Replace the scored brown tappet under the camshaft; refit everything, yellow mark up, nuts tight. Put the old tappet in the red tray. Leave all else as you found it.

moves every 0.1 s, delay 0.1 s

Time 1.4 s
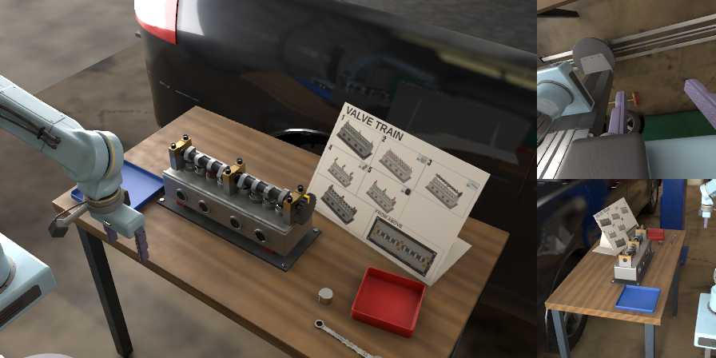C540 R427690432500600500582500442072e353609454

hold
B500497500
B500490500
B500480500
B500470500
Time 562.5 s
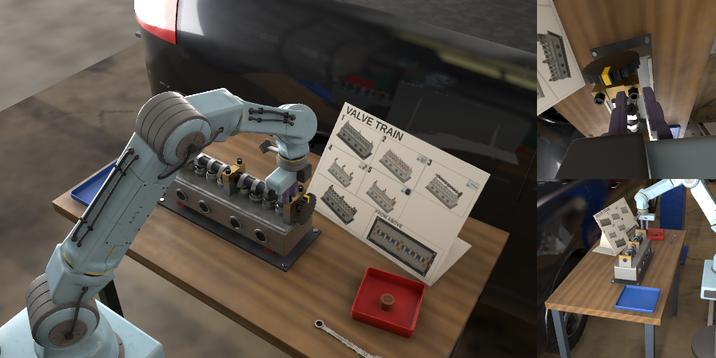C540 R513714491501600500450500414021e461629437

R494500501499445500500
R495500500499445500500
R496500498500445500500
R496500497500445500500e510503486
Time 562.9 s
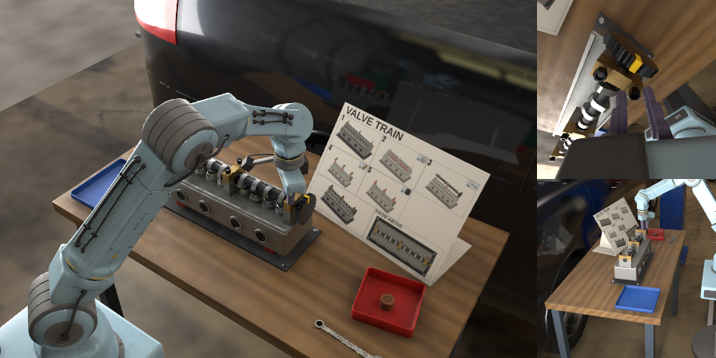C540 R510714491501600500530500405021e464630432

R496500497499446500500e510504486
R498500496499446500500
R498500495500448500500
R499501495500448501500
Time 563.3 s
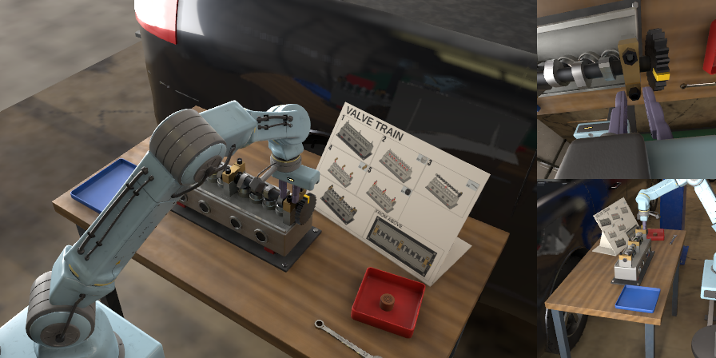C540 R509714490500600500594500467021e468631425

R500500495500448500500
R501500496500447500500e510506487
R502500496500448500500e514510485
R503501496500449500500e514511486
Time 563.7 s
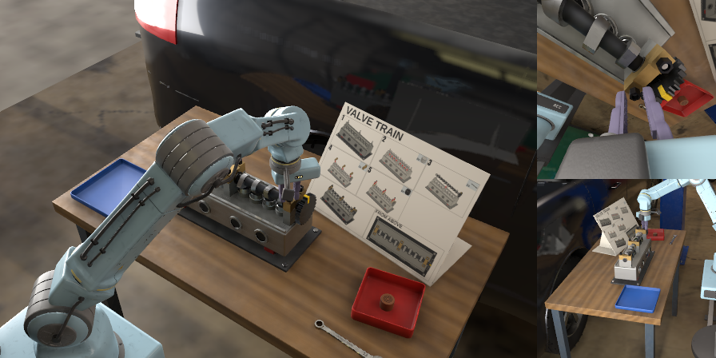C540 R509714488500600500594500535021e471633421

R503500497500457500500e510508491
R503500500500471500500
R503500502500485500500
R501500502500494500500
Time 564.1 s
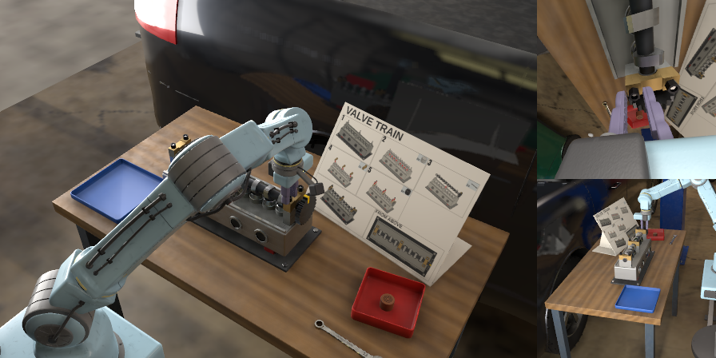C540 R510714487500600500554500584021e476637417

hold
R500500500
hold
R500500500500501500479
hold
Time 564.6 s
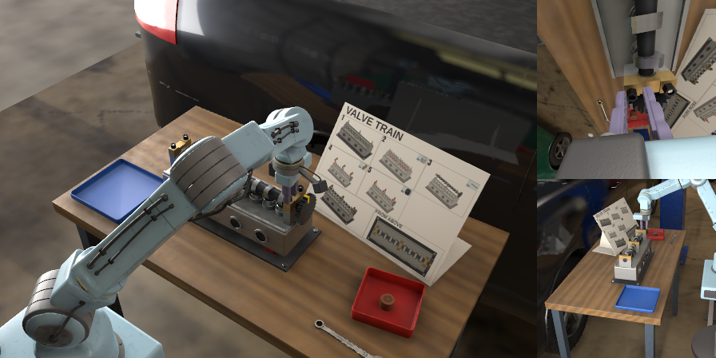C540 R510714487500600500551500586021e476637417

hold
hold
hold
hold
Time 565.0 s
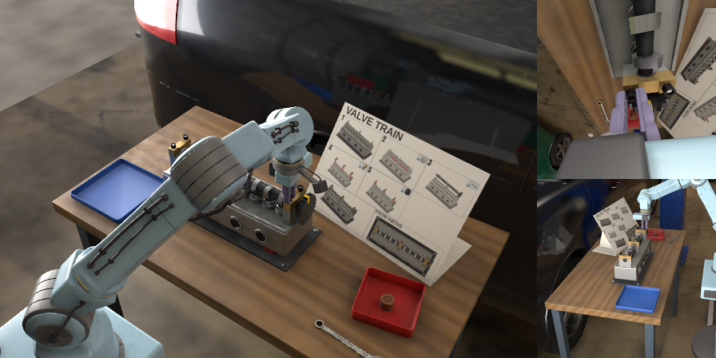C540 R511714487500600501552499586012e476637418

R499500499500509500500
R498500500500529500500
R498500501500545500500e493495507
R498500501500551500500
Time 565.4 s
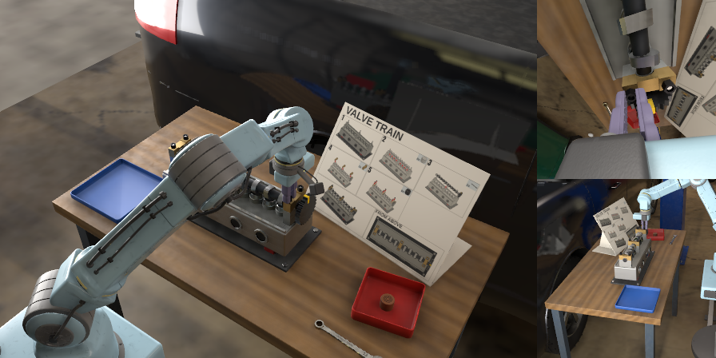C540 R510714488500600501567499574012e475636419

R498500502500552500500
R499500502500553500500
R499500502500553500500e492494509
R500500502500553500500
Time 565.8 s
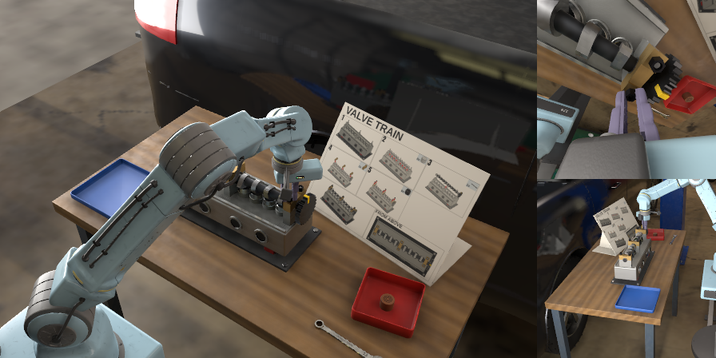C540 R510714489500600500600500496012e470633424

R500500502500553500500
R501500502500554500500
R501500501500554500500
R502500501500555500500e493497509
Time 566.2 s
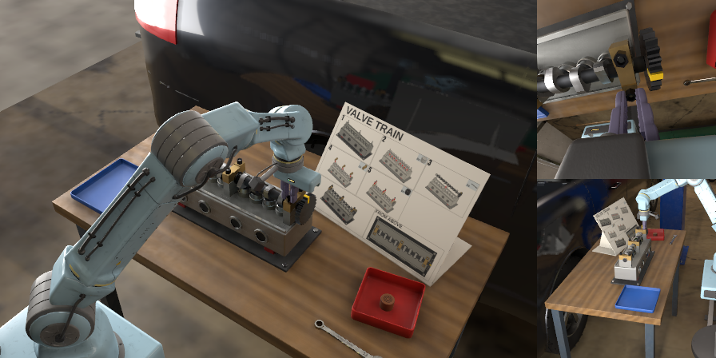C540 R510714490500600500574500433012e467631428

R502500501500555500500
R502500500501556500500
R502500499501556500500
R502500499500556500500
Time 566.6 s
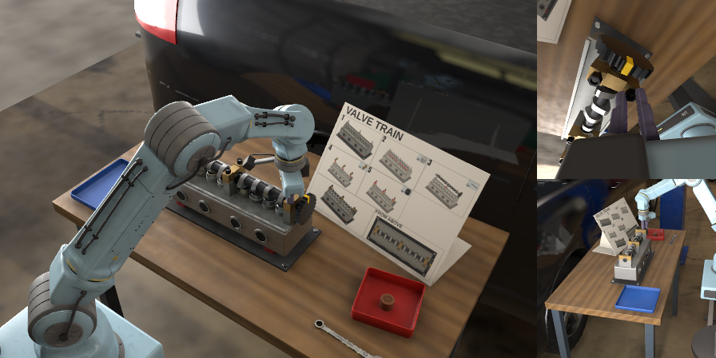C540 R512714490501600500490500401012e463629433

R502500498500555500500e493498509
R502500498501555500500
R501500497501556500500
R501500497501555500500
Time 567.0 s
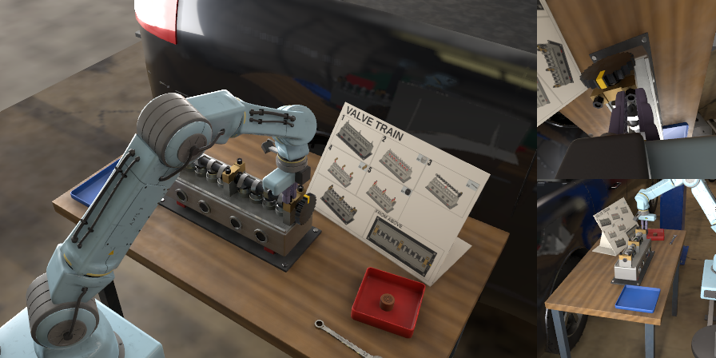C540 R513714490501600500420500441012e459628438

R500500497501555500500
R500500497501555500500e492498507
R499500497501555500500
R499500497501555500500
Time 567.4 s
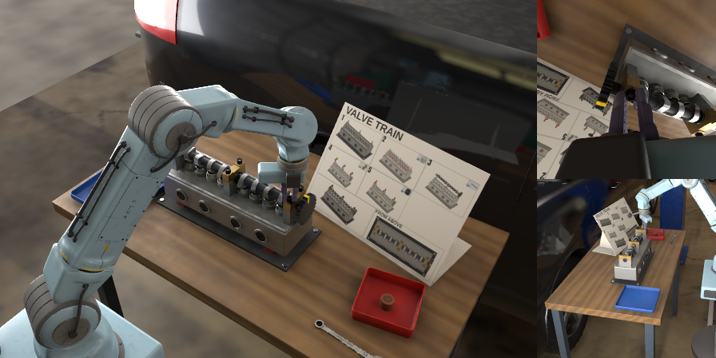C540 R513714488500600500402500520012e456627442

R498500497500554500500
R498500498500555500500
R498500498500539500500
R499500499500517500500
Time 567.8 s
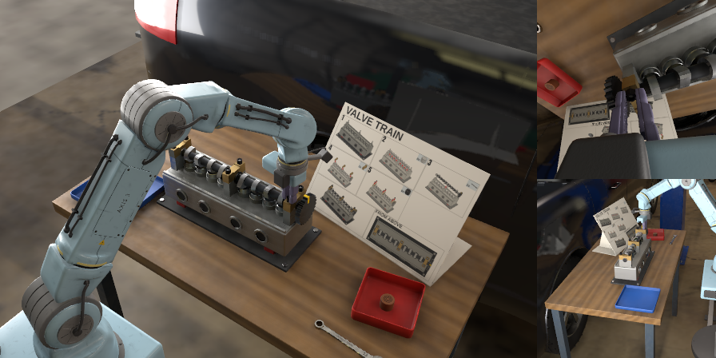C540 R512714488500600500446500584012e451627447

Re501499497
hold
hold
R500500500500499500510
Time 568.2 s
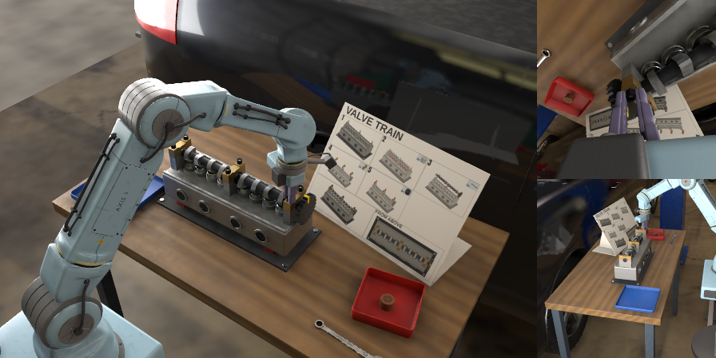C540 R512714487500600500452500588012e452627446

R500500500500499500509
hold
hold
hold
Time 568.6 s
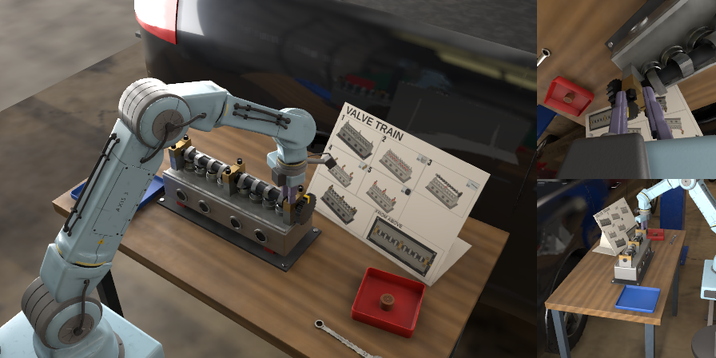C540 R512714487500600500451500587021e452627446

R501500499500496500500
R502500498500490500500
R504500498500474500500
R504500501500457500500
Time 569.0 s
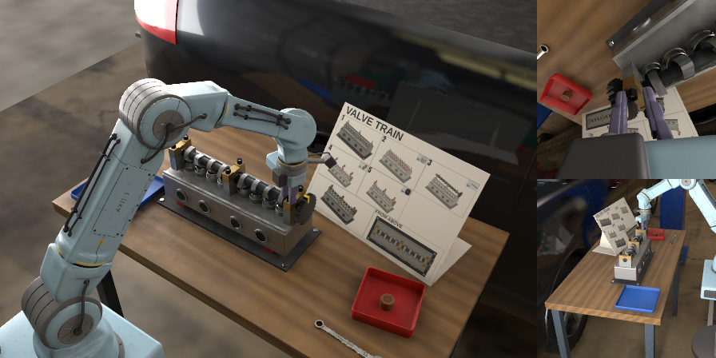C540 R513714487500600500441500581021e453627445

R503500503500447500500
R502500505500444500500
R501500505500445500500e512504489
R500500505499445500500e513504489
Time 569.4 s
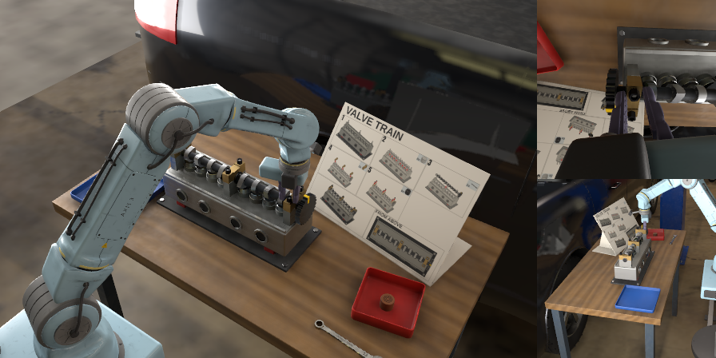C540 R514714488500600500403500526021e456628442

R499500504499445500500
R498500505500444500500
R497501504500445500500
R497500503499446500500
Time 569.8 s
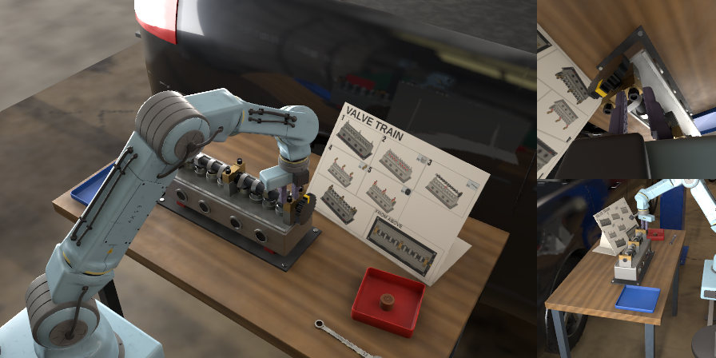C540 R513714490500600501422501437021e461629437

R496500503499445500500e509503490
R495500502500445500500e510503488
R495500500500444500500e509502488
R495500500499445500500e507502490
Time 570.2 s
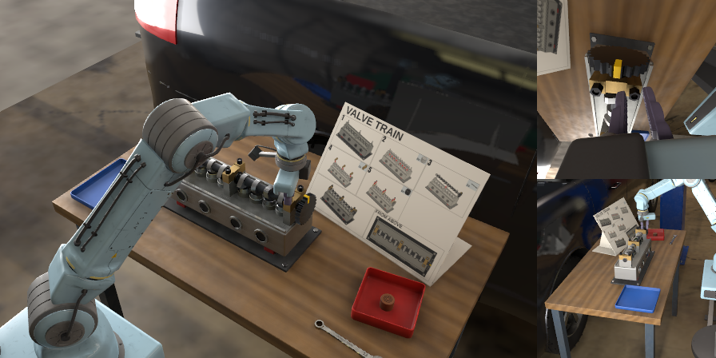C540 R512714491500600500484500401021e464630433

R495500499499445500500e507503490
R496500497500445500500e507503488
R496500496500445500500e508502487
R497500496500447500500
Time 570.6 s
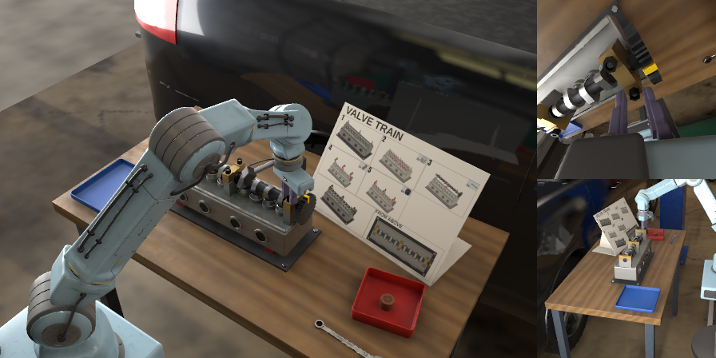C540 R510714491500600500563500422021e467631428

R498501496500448500500
R499501495499447500500
R500500495499447500500
R501500496500448500500e511507486
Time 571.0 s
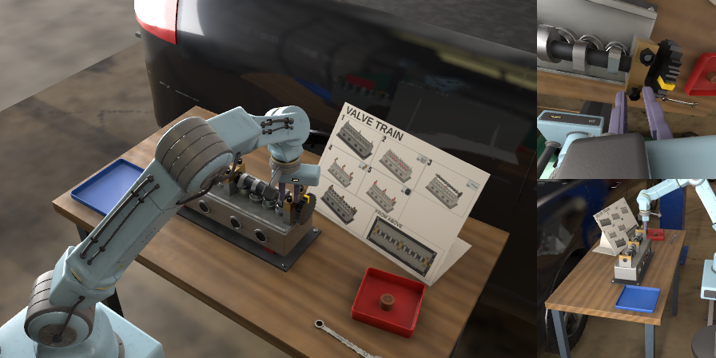C540 R509714489500600500600500492021e470632423

R501500496500447500500e515511483
R503500496500448500500e513511486
R503500497500454500500e509508491
R503500500500468500500
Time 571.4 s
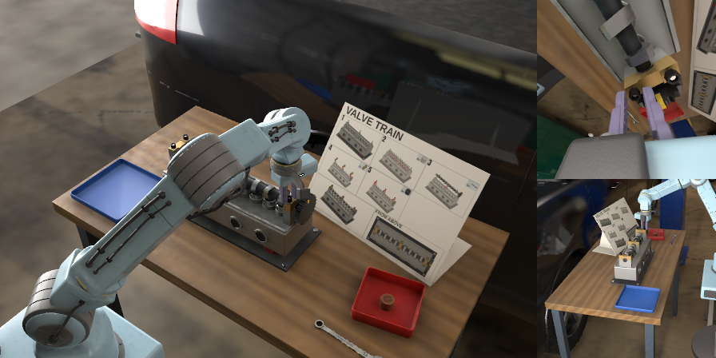C540 R509714487500600500576500565021e475636417

R503500501500482500500
R502500502500492500500
hold
hold
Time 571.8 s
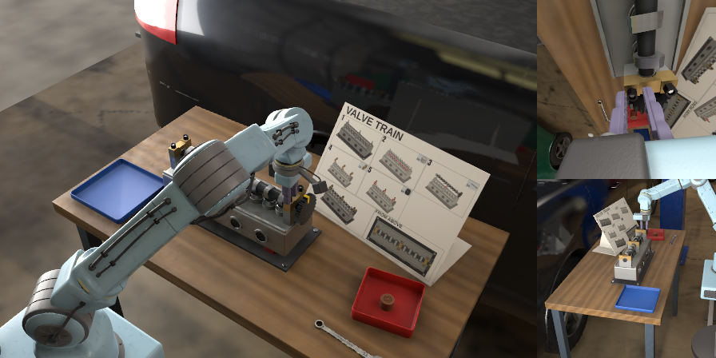C540 R511714487501600500551499586021e477638417

R500500500500501500479
hold
hold
hold
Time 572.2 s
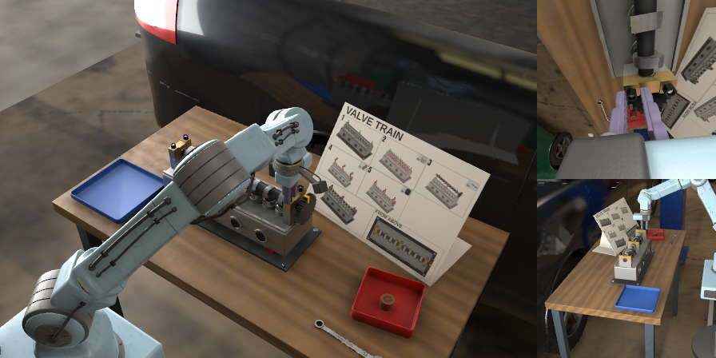C540 R511714487500600500551499586014e477638417

hold
hold
R499500499
R499500499500515501500e492493506
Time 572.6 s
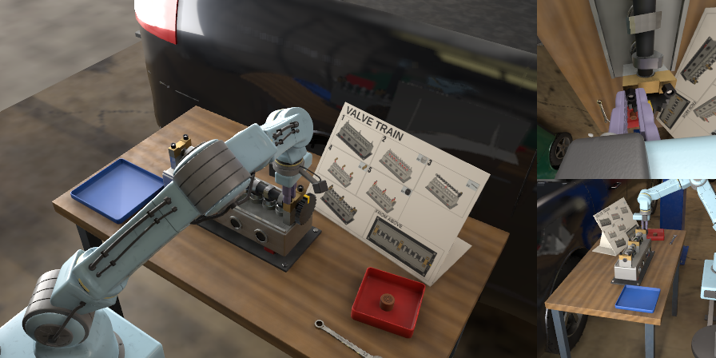C540 R511714487501600500552499586012e477638417

R498500500500537501500
R498500501500549500500
R498500501500551500500
R498500502500553500500
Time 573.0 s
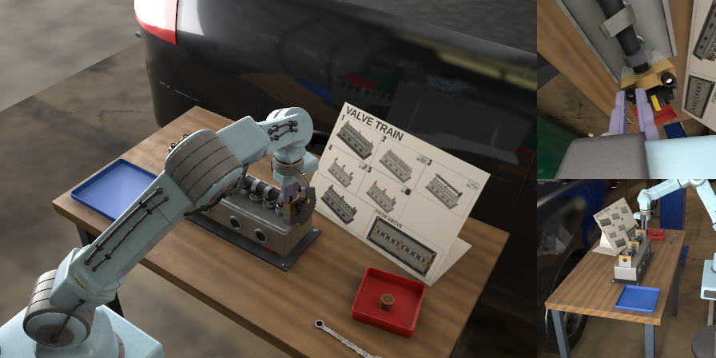C540 R510714488500600501588500547012e472634421

R499500502500553500500
R500500502500552500500e492495510
R500500502500554500500
R501500502500555500500
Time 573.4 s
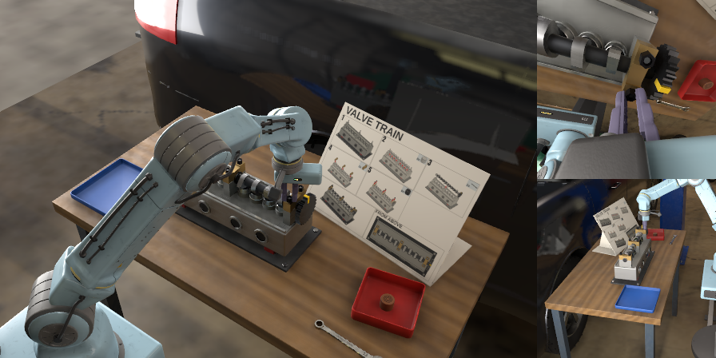C540 R510714489500600501595500470012e468631426

R501500502500554500500
R502500501500554500500e493498510
R502500501500555500500
R503500500500554500500
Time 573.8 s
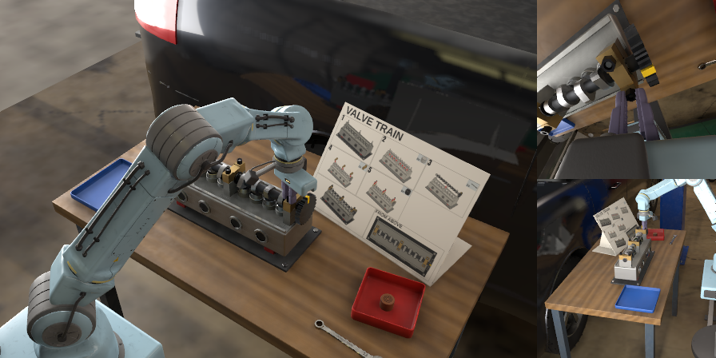C540 R511714490500600500552500415012e466630430

R503500500500555500500
R503500499501556500500
R503500498501557500500e493498509
R503500498500557500500
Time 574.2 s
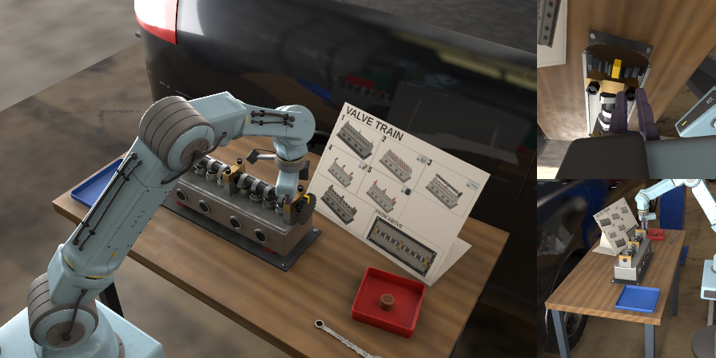C540 R512715490500600500462500407012e461629436

R502500497500557500500
R502500497501556500500
R501500496501556500500e492498508
R501500496500557500500e492498508
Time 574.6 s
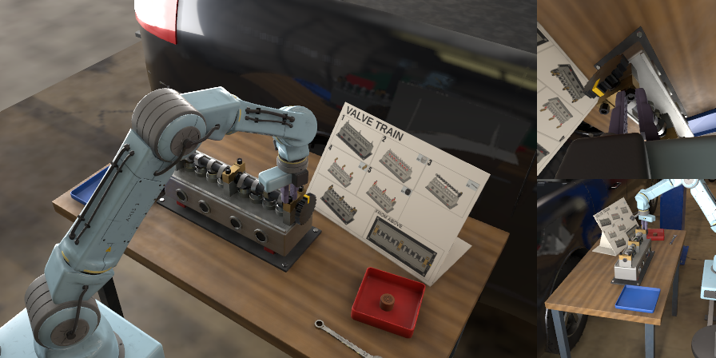C540 R513715489500600500405500468012e457628441

R500500496500557500500e491498509
R499500496500557500500e490498510
R499500496500557500500e489498510
R498500497501555500500e489498510
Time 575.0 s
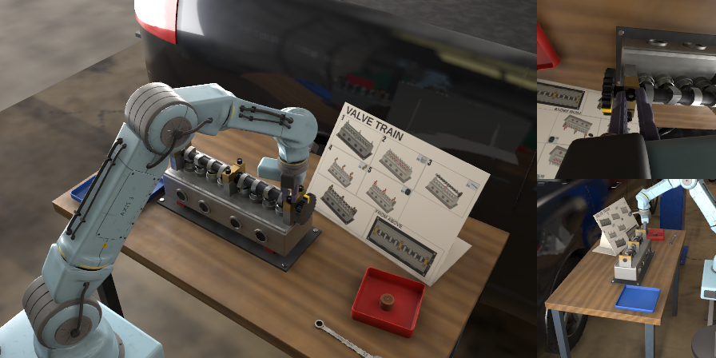C540 R513715488500600500414500551012e453627445

R498500498500538500500
R499500499500515500500
hold
R500500499
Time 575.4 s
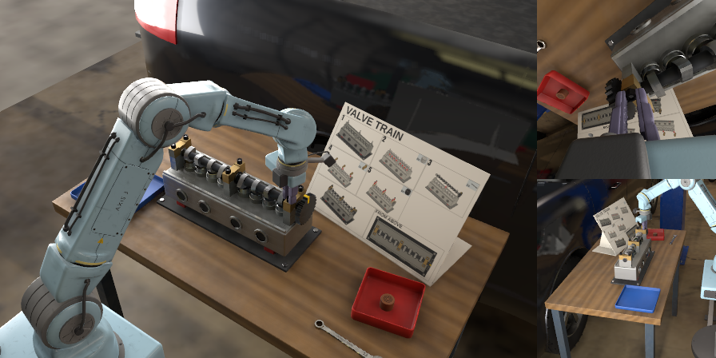C540 R512715488500600500444500583012e451627447

R500500499500500500512
hold
hold
hold
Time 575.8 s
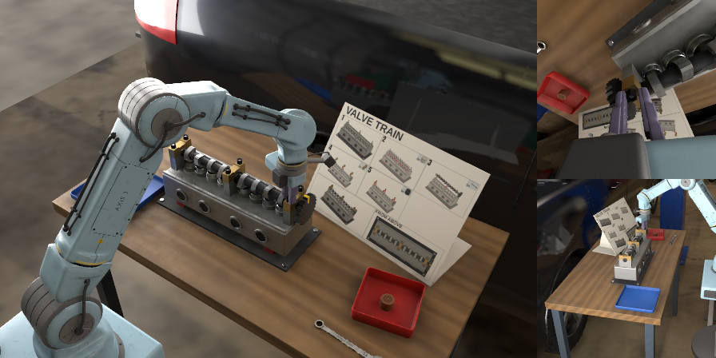C540 R512715487500600500445500583024e451627447

hold
R500495500
R501489498500499500500
R506484487500487500500
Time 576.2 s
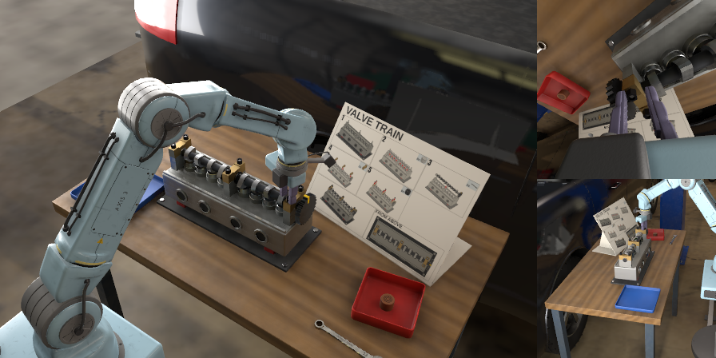C540 R512713487500600500444500583024e451626446

R512485475499472500500
R516500462500464500500
R517520454500464500500
R519532450500465500500e522504473
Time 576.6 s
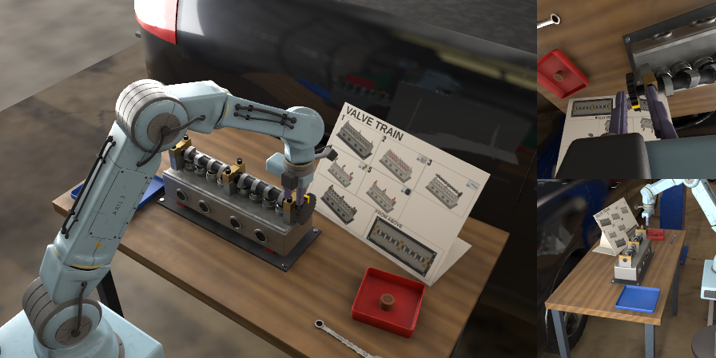C540 R517711475500600500416500554024e454625437

R519533451499465500500e525507473
R519532452499465500500
R518532455500465500500
R518533456500465500500
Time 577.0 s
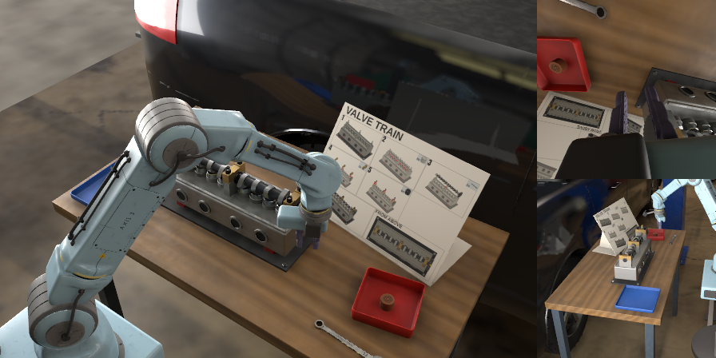C540 R525724456500600500401500510024e462627428

R518533456500465500500
R516533460500465500500
R515534461499465500500
R512536473499467500500e525523475
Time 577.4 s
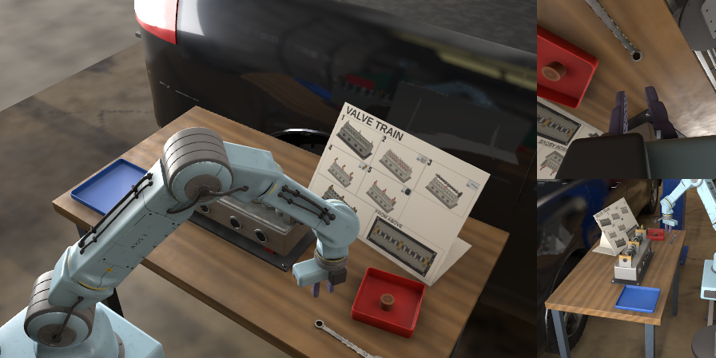C540 R532738437500600501409500458024e473634416

R509539487500470500500
R505532496500481500500
R502521499500492500500
R500509500
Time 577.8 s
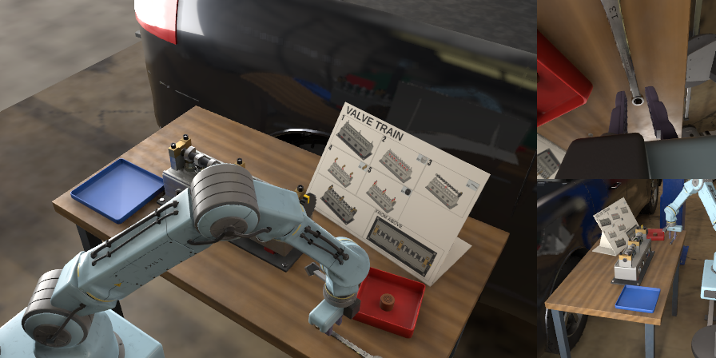C540 R536754429500600500434500425024e483644408

hold
hold
hold
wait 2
R500505500500498500500
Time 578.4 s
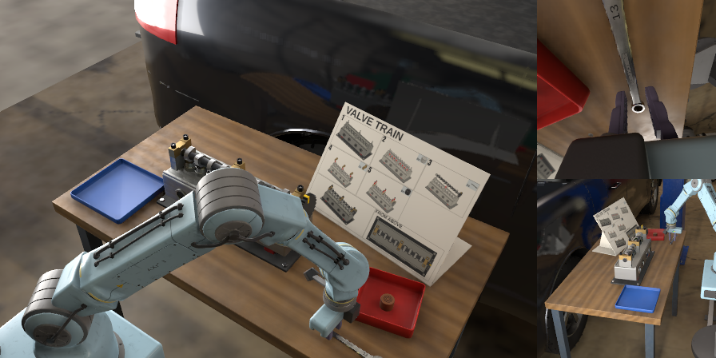C540 R536756429500600500435500424024e484645408

R500510499500497500500
R500508499500498500500
R500503499
hold
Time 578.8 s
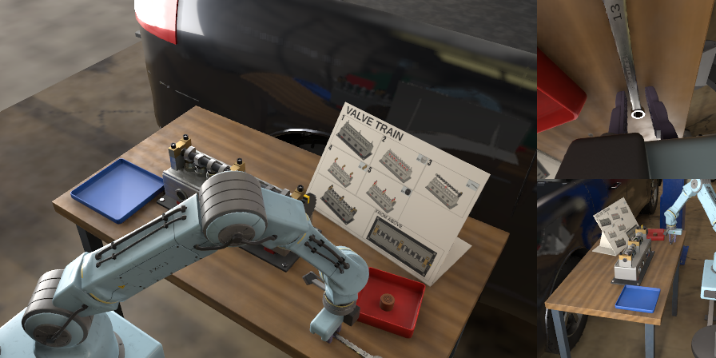C540 R536759429500600500437500422024e485647408

hold
R500500500500500500476
hold
hold
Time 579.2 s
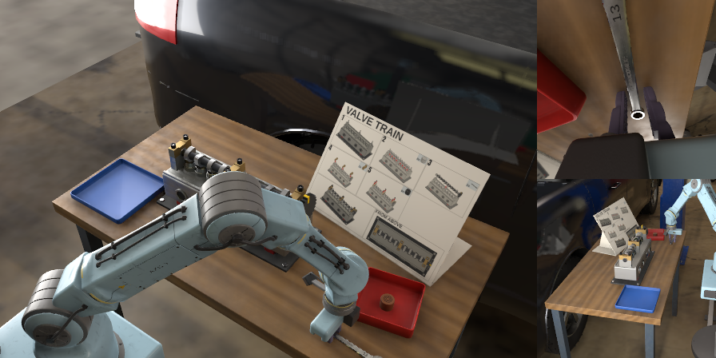C540 R536759429500600500437500422018e486647408

hold
hold
hold
R500499500
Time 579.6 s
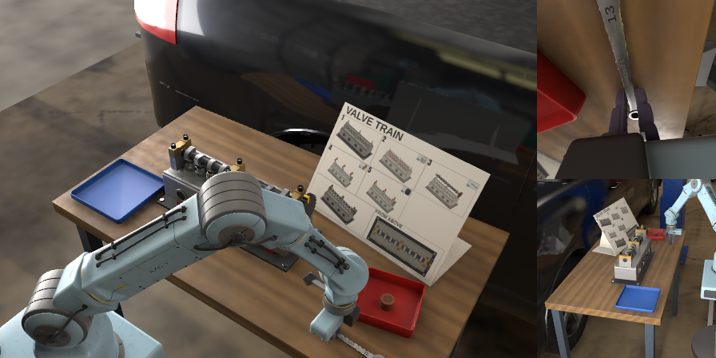C540 R536759429500600500437500422012e486647408

R500495500
R500491500
R500490500
R501488501499498500500
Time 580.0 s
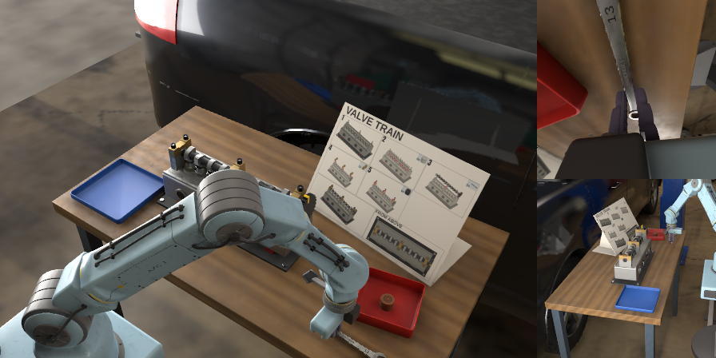C540 R536756429500600500437500422012e484645408

R502477503500492500500
R502464505501485500500
R501451507501479500500
R500443513500473501500
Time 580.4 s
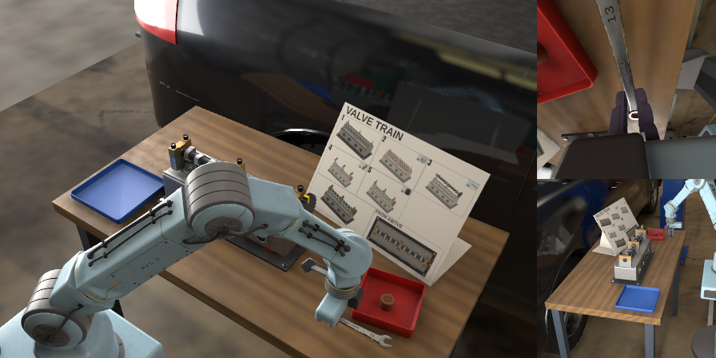C540 R537744430500600501451501413012e481641406

R495441523500468501500e480480496
R490443533501465501500
R482452544501464502500
R475462556500463502500
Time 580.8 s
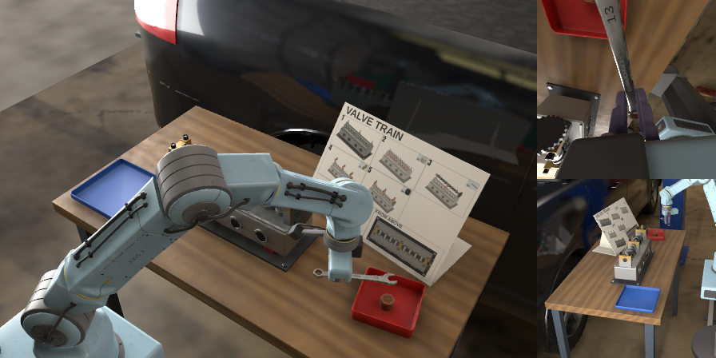C540 R533717445497600501505502400012e470630407

R469476561500465502500
R467486563501468502500
R465491565501470501500e498502525
R464494564500471501500e500504527
